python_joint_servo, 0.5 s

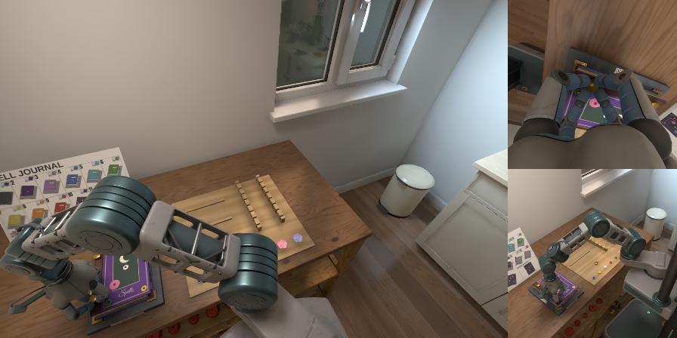R joints -28 -39 43 86 0 51 87, 384 489 81, 0 0 -100, 94 -35 0, 17, tips 0 -19 157, 19 0 157, 0 18 157, -18 0 157. Torso joints 578. Base. Camera 18 136 795, 69 -24 -69, -33 -94 0
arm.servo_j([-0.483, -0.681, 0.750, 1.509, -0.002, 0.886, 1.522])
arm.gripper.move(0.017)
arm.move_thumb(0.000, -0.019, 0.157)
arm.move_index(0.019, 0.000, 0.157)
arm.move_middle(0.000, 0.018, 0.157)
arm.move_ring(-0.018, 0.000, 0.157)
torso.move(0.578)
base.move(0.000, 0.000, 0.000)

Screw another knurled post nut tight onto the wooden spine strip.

arm.servo_j([-0.557, -0.584, 0.720, 1.561, -0.004, 0.859, 2.582])
arm.gripper.move(0.002)
arm.move_thumb(0.000, -0.018, 0.156)
arm.move_index(0.018, 0.000, 0.156)
arm.move_middle(0.000, 0.016, 0.156)
arm.move_ring(-0.016, 0.000, 0.156)
torso.move(0.577)
